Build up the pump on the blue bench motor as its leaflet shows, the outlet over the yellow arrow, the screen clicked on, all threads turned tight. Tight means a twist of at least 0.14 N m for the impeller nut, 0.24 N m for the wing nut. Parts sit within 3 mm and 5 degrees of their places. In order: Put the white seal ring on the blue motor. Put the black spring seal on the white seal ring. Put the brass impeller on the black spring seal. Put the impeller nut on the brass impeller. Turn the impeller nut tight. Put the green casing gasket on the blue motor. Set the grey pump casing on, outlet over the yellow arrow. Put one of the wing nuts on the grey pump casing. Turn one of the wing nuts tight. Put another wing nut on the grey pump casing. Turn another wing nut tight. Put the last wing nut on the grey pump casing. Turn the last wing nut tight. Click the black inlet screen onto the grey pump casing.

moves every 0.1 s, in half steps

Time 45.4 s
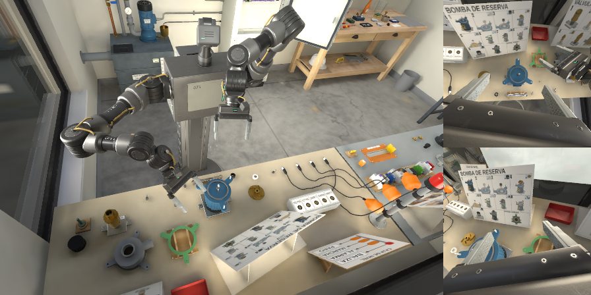C549 R498706355566558453442500419096e389668389 L528662398502586449400498492110e569582474

R590528571502488504500e579502460 L549444411475526503500
R588522574501488503491e586498462 L547438411473528502500
R584520577501486503500 L543436414473528502500
R581524577502486504491 L542440415473528502500
R583526578502486504500 L543444409473528502500
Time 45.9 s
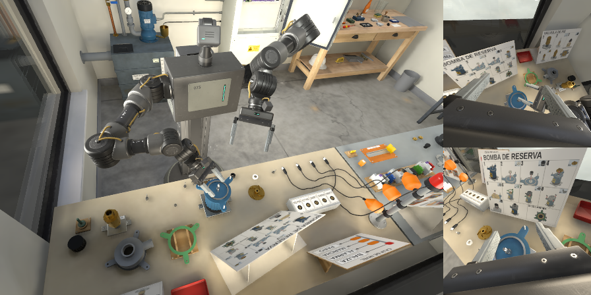C549 R521712374569561461452499412076e411669380 L539646374486572432402497518110e585587472

R583530578502488504491 L545462410476526501500e550532477
R581534577501488503500 L536490428477520502500e543532477
R578534578501486503495 L523512453483516501500
R574538578502486504500 L510516480
R573538579502486504500
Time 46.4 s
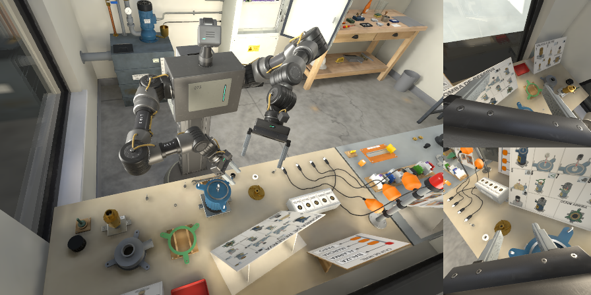C549 R542721394571564471463499407062e439673377 L546646361475562426405500532110e595595467

R573544579501488503500e600532511
R572548576501488503500e594538519
R572552574501486503500e582544524 L500500500499500502500
R570556573502486501500e572552529 L500500500
R567562571503488502500
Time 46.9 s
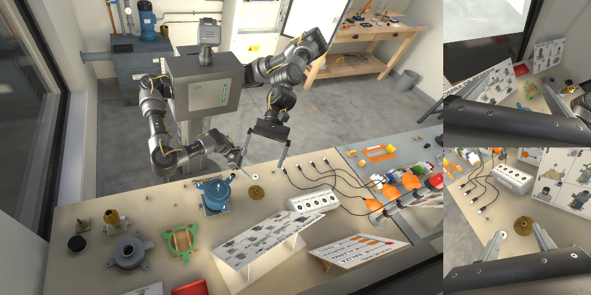C549 R561735414573566480474499403062e463683382 L546646361475561425405500532110e596595467

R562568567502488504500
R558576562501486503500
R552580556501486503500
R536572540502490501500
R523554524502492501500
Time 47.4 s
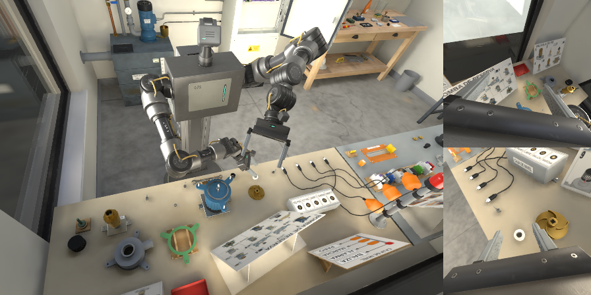C549 R574754428572568488484500401062e475699391 L546646361475561425405500532110e595595467

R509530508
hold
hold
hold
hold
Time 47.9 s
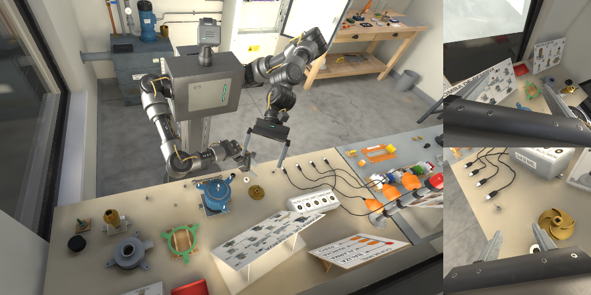C549 R575756428572568489485500401062e475702393 L546646361475561425405500532110e595595467

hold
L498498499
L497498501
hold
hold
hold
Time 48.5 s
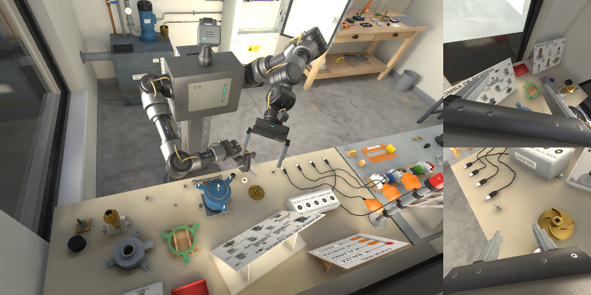C549 R575756428572568489485500401062e475702393 L546645361475561425405500532110e595595467

R496474502
R489448502
R468438506
R446442506
R435448509
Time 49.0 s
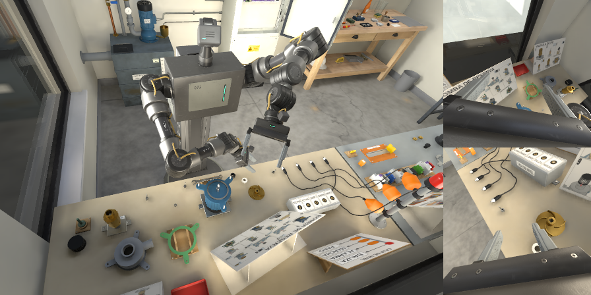C549 R568745429572568489485500401062e474695389 L546645361475561425405500532110e595595467

R438456508
R459472505
L500500500
hold
hold
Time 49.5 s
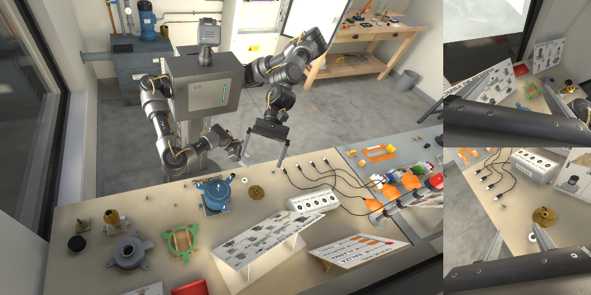C549 R560739430572568489485500401062e472689386 L546645361475561425405500532110e595595467

R499500502
R497492501e501486498 L500492500e500492500
R499478502e501474498 L499478502e500478500
R500464500e500462500 L499462502e500462500
R502452501e503452499 L499450502e499454502
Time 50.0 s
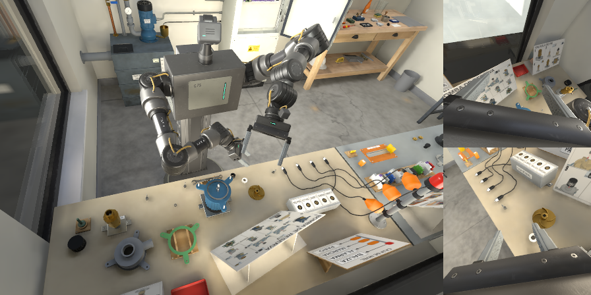C549 R560734430572568489485500401062e472684386 L546641361475561425405500532110e595591467

R500446500e506444499 L500444500e496452502
R500446500e506446499 L500448500e497454501
R500454500e500454500 L500456500e500458500
R500460500e500460500 L500460500e501458498
R500460500e500460500 L500458500e500458500
